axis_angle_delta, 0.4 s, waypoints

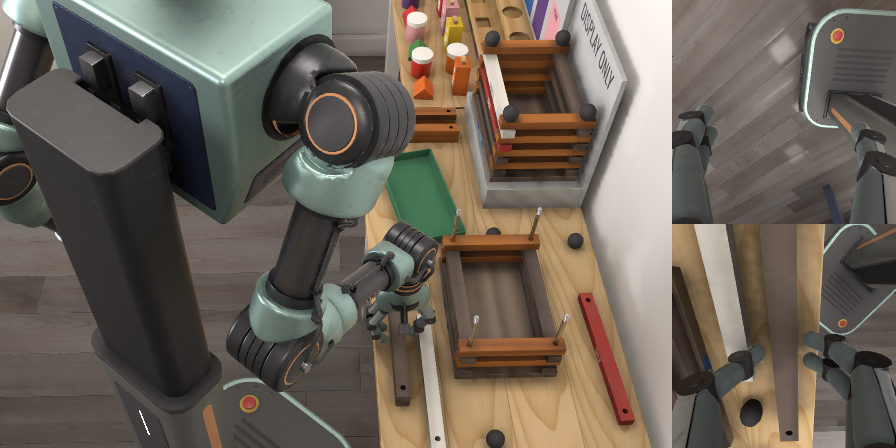R 230 -227 836, 0 0 -100, -65 76 0, 37, tips 0 -27 146, 12 26 147, -12 26 146. L -1 300 677, 0 0 -100, 0 -100 0, 126, tips 0 75 145, 12 -74 147, -12 -74 147. Base. Camera -432 -611 2044, 50 40 -77, 63 -78 1

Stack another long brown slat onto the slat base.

right position: 0.0 0.0 0.0; rotation: 0.17 -0.96 -0.22 0.1; gripper: 2.6; thumb: 0.0 0.6 0.0; index: 0.0 -0.5 0.0; middle: 0.0 -0.5 0.0
left position: 0.0 0.0 0.0
base: 0.0 0.0 0.0
